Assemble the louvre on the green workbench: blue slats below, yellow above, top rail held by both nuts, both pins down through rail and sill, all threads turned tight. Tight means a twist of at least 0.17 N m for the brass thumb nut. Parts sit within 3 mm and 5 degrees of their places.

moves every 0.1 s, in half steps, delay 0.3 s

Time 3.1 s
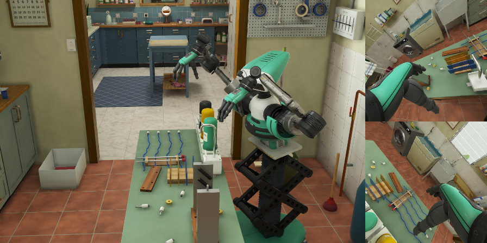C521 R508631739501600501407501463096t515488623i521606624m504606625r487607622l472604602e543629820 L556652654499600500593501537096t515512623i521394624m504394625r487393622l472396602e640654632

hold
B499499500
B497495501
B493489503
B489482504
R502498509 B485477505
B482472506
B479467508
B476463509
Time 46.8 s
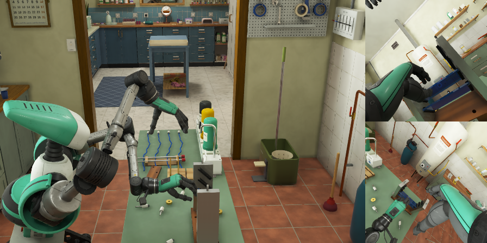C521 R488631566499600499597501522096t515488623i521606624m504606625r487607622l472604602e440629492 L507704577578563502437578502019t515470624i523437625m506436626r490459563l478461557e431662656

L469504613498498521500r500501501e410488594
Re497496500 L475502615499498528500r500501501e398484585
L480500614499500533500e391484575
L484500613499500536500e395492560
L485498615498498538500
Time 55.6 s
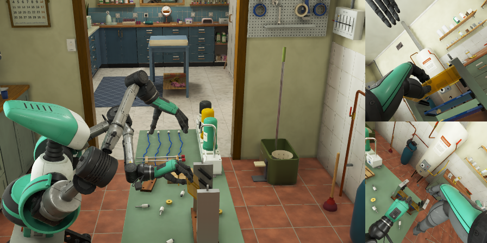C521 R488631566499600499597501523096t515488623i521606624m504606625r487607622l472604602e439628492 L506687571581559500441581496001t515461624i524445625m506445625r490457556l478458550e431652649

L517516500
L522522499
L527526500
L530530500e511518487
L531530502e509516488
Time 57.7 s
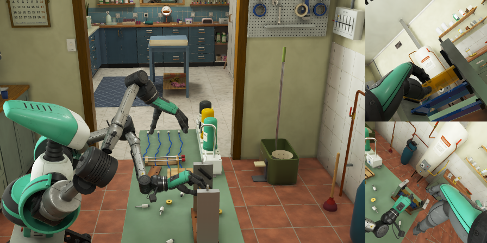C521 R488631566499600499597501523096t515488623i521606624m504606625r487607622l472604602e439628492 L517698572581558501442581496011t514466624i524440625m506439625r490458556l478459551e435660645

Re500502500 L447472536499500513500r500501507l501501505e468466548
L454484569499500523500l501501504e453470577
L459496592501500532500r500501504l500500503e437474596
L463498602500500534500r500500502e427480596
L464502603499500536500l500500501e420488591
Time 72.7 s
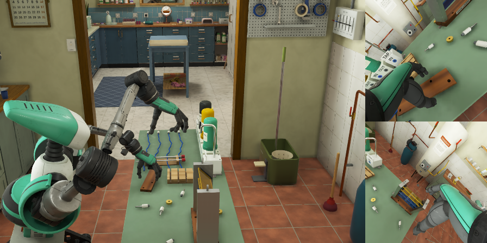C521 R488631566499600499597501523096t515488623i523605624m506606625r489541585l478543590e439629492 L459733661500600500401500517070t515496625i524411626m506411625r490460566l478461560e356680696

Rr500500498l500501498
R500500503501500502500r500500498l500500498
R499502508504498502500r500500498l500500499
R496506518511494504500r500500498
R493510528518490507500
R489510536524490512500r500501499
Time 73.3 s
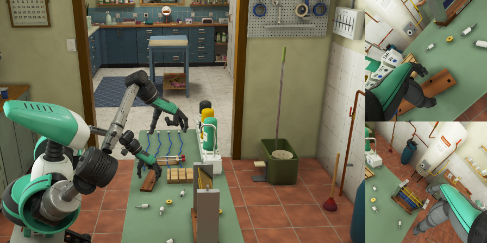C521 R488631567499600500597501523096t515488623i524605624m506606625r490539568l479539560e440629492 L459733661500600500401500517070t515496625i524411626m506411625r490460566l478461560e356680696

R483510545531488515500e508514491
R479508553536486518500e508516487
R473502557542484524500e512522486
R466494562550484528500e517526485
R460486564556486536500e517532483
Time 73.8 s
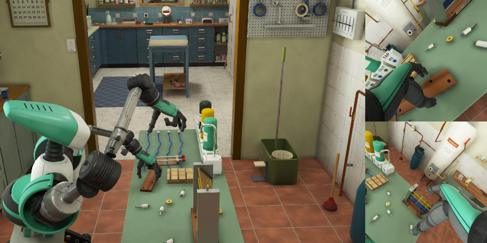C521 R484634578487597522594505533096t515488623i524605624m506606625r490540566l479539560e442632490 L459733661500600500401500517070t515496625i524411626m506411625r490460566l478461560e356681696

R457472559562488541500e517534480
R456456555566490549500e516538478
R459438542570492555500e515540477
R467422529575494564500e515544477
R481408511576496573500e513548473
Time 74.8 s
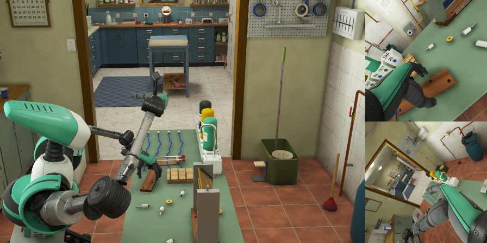C521 R468604598437492577573526563096t515488623i524605624m506606625r490540566l479539560e449651480 L459733661500600500401500517070t515496625i524411626m506411625r490460566l478461560e356681696

R591474448557492617500e501534484
R577504476546478620500
R559508482542476611500
R543502474540480598500
R529504469534484589500e496508488
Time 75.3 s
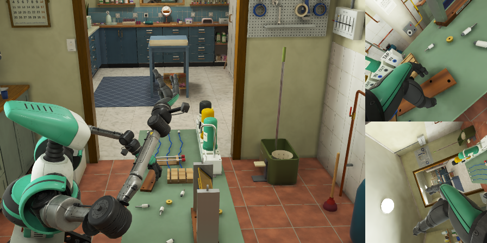C521 R490586583489413549539542582096t515488623i524605624m506606625r490540566l479539560e450661475 L459733661500600500401500517070t515496625i524411626m506411625r490460566l478461560e356681696

R521520475528482589500
R513540488521482589500e492504489
R506554498515482588500e496504491
R492566506508480586500e496504491
R476576511504478584500e494502489
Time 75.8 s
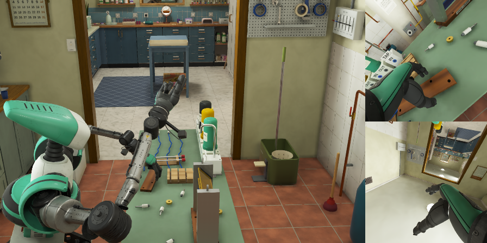C521 R503590576558423527491527596096t515488623i524605624m506606625r490540566l479539560e448663473 L459733661500600500401500517070t515496625i524411626m506411625r490460566l478461560e356680696

R459584515498476581500e494502489
R445586516493476578500
R436586515489478576500
R455604506487488584500
R482622493484500596500e510518507
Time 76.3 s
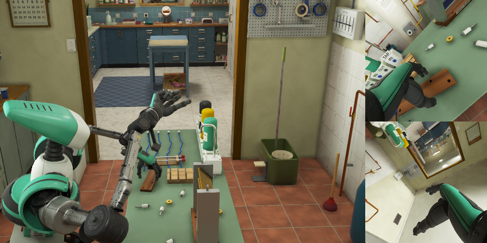C521 R499610579590479539461505592096t515488623i524605624m506606625r490540566l479539560e447664470 L459733661500600500401500517070t515496625i524411626m506411625r490460566l478461560e356680696

R496632481480510601500e516524511
R491624474480516597500e516522515
R479608471478518588500e514520512
R468590467477516579500e513516515
R464580464475516571500e512518513
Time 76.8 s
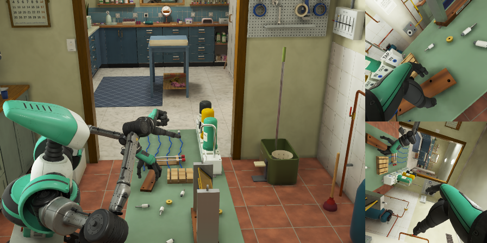C521 R490642577575553540463484591096t515488623i524605624m506606625r490540566l479539560e448668471 L459733661500600500401500517070t515496625i524411626m506411625r490460566l478461560e356681696

R465562466478514561500e509518508
R466556468478514554500e508516507
R470544470479512545500e508516507
R473530473482510536500e506510508
R476524478484508529500e504508505
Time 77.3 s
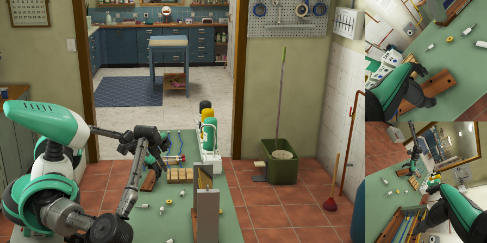C521 R480665568530594517486486598096t515488623i524605624m506606625r490540566l479539560e451673473 L459733661500600500401500517070t515496625i524411626m506411625r490460566l478461560e356681696

R481518481487506522500e504506505
R488512487490504517500
R492506493494502509500
hold
hold
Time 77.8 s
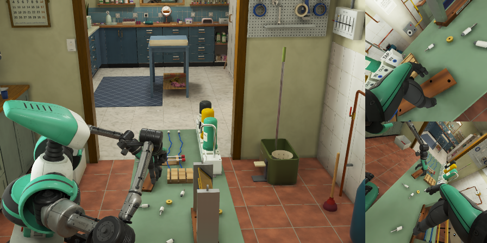C521 R473673562503600502496498600096t515488623i524605624m506606625r490540566l479539560e451675474 L459733661500600500401500517070t515496625i524411626m506411625r490460566l478461560e356680696

R499498498500500500500
hold
L500502500
L503512500
L503526500
L503532500
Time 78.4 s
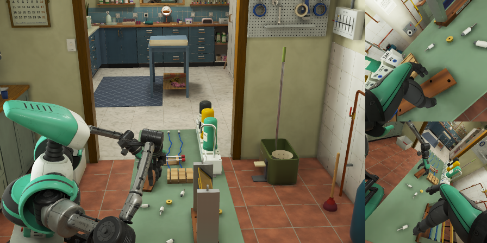C521 R472673561500600500497500600096t515488623i524605624m506606625r490540566l479539560e451675474 L459733661500600500401500517070t515496625i524411626m506411625r490460566l478461560e356680696

L500530500
R500500500 L500520500
hold
hold
hold
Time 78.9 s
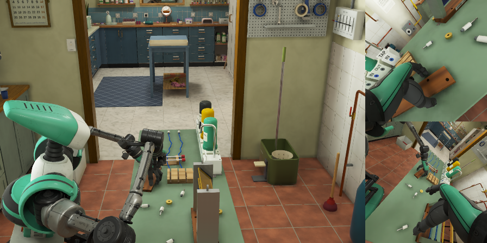C521 R472673561500600500497500600096t515488623i524605624m506606625r490540566l479539560e451675474 L460740661500600499401500517070t515496625i524411626m506411625r490460566l478461560e358680697

R507494517501500504500t500505501i500492501m500495500 Lt500495500i500505500m500505500
R517488537499500508500t500510501i500486501m500489500
R527482564498500514500t500511501i500486501m500488500 Lm500505500
R535478581499500518500t500512500i500496500m500488500 Lt500496500i500505500m500505500
R539474590500500520500t500505500i500497500m500495500 Lt500496500i500505500m500505500
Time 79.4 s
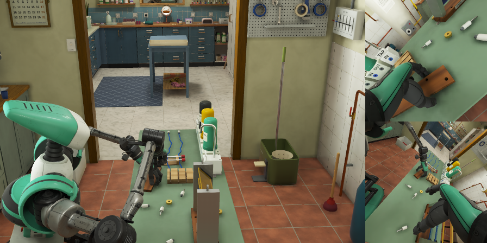C521 R474672564497600500497500600092t515493624i524597626m506601625r490540566l479539560e454674478 L460740661500600500401501517063t515492625i524415626m506414625r490460566l478461560e358680697

R540474588501500519500i500501500m501500500 L498500501t500496500i500505500m500505500
R531480572502500516500t500507501i500495500m500497500r500500499l500500499 Lt500496500i500505500m500505500
R522486551501500512500t500502500i500499500m500498500l501500500 Lt500496500i500505500m500505500
R512492526t500507500i500498500m500497500l500500499 L499500498500502500500t500501500i499500500m500502500
R504496509t500515499i499494500m500493499r500500497l500500498 Lt500491499i499504499m500504499r500500499l501499499
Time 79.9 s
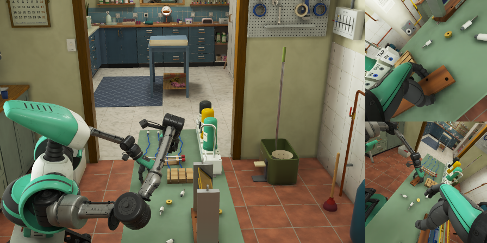C521 R482667585480598499496500600074t515503624i524591626m506592625r490540566l479539560e463669501 L460740661501600500401501517053t515488625i524420626m506420625r490460566l478461560e357680697

Rt500498500i500500499m500499500r500500501l500500501 Lt501480497i499508499m500507498r500500497l501500497
Ri500501500m500501500r500500501l500500501 L500500500500498500500t502472495i499512498m500511497
Li499512498r500500497l501500497
Ri500502500 Lt502473495i499514498m499514497r500500497l501500497
hold
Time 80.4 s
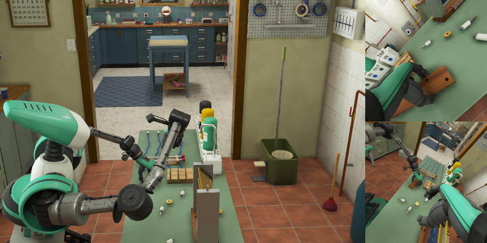C521 R483666588478598499496500600064t515508625i524588625m506588625r490540566l479539559e463667505 L460740661501600500402501517049t515486624i524422625m507422625r490460564l479461557e357680697

Lr500500497l500500498
Lt502473494r500500497l500500498
hold
Lr500499497l500499498
hold
hold
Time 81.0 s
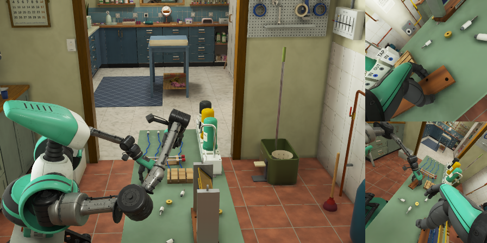C521 R483666588478598499496500600070t515504625i524589625m506589625r490540566l478539560e463667505 L460740661501600500401501517048t515486624i524423625m506422625r490460560l479461553e357680697

L500498500
L500486500r500499499l500499499
L500468500
L499442496500504500500
L499422486500508500500t501473494r499499499l500499500
L500422466500520500500
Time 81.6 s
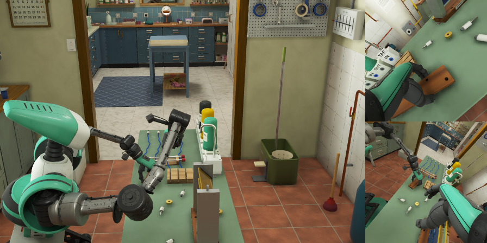C521 R484666588478598499496500600070t515504625i524589625m506589625r490540566l478539560e463667505 L460737661501600500401501517048t515486624i524422625m506422626r490458557l478459551e357680697

L498434447500532500500
L498444437500540500500
L499448434500540500500
L500450436500540500500
L500448436500540500500
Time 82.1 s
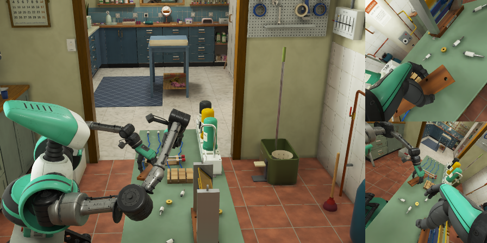C521 R484666588478598499496500600070t515504625i524589625m506589625r490540566l478539560e463667505 L459719650501600500408501540048t515486624i524422625m506422626r489458556l478458551e360677697

L501448434500540500500
L499450434500540500500
L499450434500540500500
L499450434499540498500
L500450436500540500500e549458486
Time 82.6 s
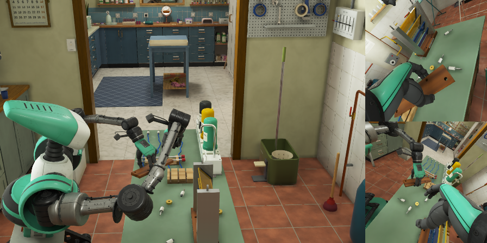C521 R484666588478598499496500600070t515504625i524589625m506589625r490540566l478539560e463667505 L459706634501600500428500569048t515486624i524422625m506422626r489458556l478458551e371669697

L500450436498540501500e554462482
L500448436500540500500e556464478
L499450434500540500500e557466476
L499450434500540500500e559468472
L500448436500540500500e559466466
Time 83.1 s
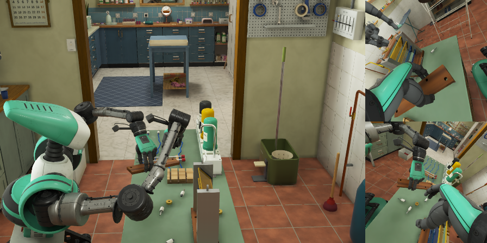C521 R484666588478598499496500600070t515504625i524589625m506589625r490540566l478539560e463668505 L459695619500600500454500589048t515486624i524422625m506422626r489458556l478458551e385660693

L498452437500540500500e560472463
L499454441499536498500e554476462
L499464451497530500500e542478466
L500472466500522500500e531486475
L499484481e517490485
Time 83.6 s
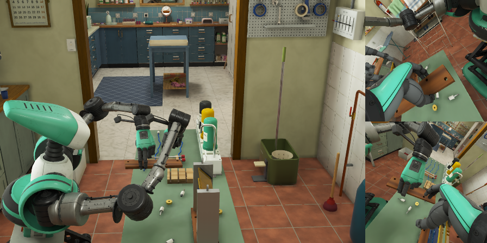C521 R484666588478598499496500600070t515504625i524589625m506589625r490540566l478539560e463668505 L459682601501600500490500599048t515486624i524422625m506422626r489458556l478458551e400652684

hold
hold
hold
hold
L500498500
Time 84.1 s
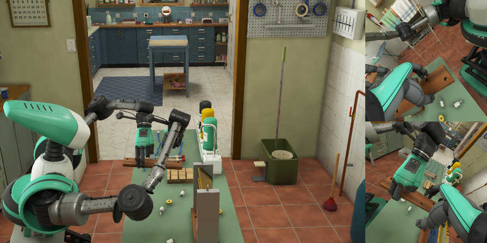C521 R483666588478598499496500600070t515504625i524589625m506589625r490540566l478539560e463667505 L458679598501600500497500600048t515486624i524422625m506422626r489458556l478458551e404650680

L500498500
hold
L500498500
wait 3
R498508514500500503500
R497520530500500507500
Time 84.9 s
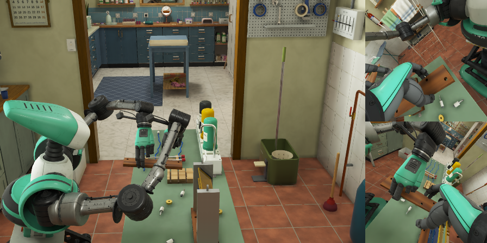C521 R484666588478598499496500600070t515504625i524589625m506589625r490540566l478539560e463667505 L459679598500600500497500600048t515486624i524422625m506422626r489458556l478458551e404650680

R496536548500500510500
R494544556501500512500e507514532
R492548546500500510500
R489546526
R487542509
R488536501
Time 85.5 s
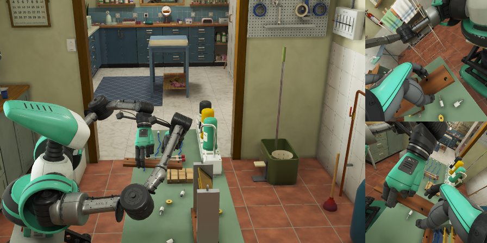C521 R482673598471596499496500600070t515504625i524589625m506589625r490540566l478539560e464671511 L459679598500600500497500600048t515486624i524422625m506422626r489458556l478458551e405650680

R492522499
hold
hold
hold
hold
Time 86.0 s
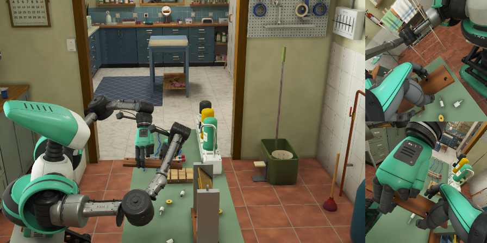C521 R480682600470595499496500600070t515504625i524589625m506589625r490540566l478539560e465676509 L459679598500600500497500600048t515486624i524422625m506422626r489458556l478458551e404650680

R498498501500502500500t500502500i500496500m500497500
Rt500504500i500494500m500495500 Lt503473495m500514495
Rm500495500
Rt500504500i500495500m500495500
R500498500500498500500t500504500i500495500m500495500
Rt500504500i500495500m500495500
Rt500504500i500495500m500495500
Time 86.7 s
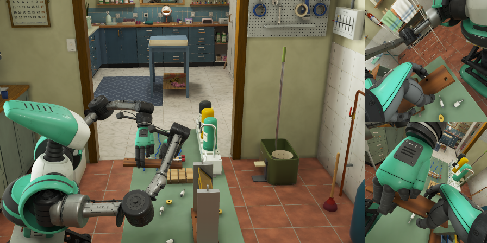C521 R480682600470595500497500600062t515508625i524584625m506584625r490540566l478539560e465675509 L459679598500600500497500600048t515486625i524423625m507423625r489458556l478458551e404650680

Rt500504500i500500501m500495500
Rt500504500i500501500m500501500
Rt500504500i500497500m500498500
Rt501514498i499492499m500493498r500500498l501500498
Rt501523496i499487498m500486497r500500497
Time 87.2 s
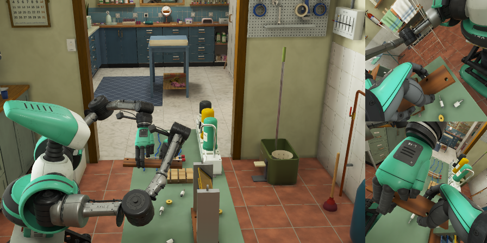C521 R480682600470595499497500600052t515513625i524580626m506580626r490540566l478539560e465675510 L459679598500600500497500600048t515486625i524423625m507422625r489458556l478458551e405650680

Rt502525495i499487498m500486496l501500497
Rt502526494i499485497m500485496r500500497
Rr500500497l501500497 Lt502479496i499510498m499511497
Ri499485498r500500497 L500500500500502500500t501493499i500503499m500504499
Ri499486498r500500497l500500498 Lt500501500i500499500m500499500
Rr500500497l500500498 Lt500501500i500499500m500499500
Lt500502500i500498500m500498500
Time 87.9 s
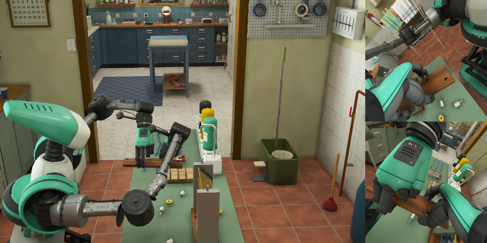C521 R480682600470595499497500600048t516515624i524578625m507578625r490540561l479539556e465675510 L459679598500600500497500600049t515486625i524422625m507422625r489458556l478458551e405650680

Rr500501498l500501498 L500498500500498500500t500502500i500498500m500498500
L500496500t500505500i500495500m500495500r500501501l500501501
L499482498t500508500i500491500m500490500r501503503l500500503
Rr499501499l500501499 L498464501m500492500r500502506l501502505
L497444510t500504500l501501503
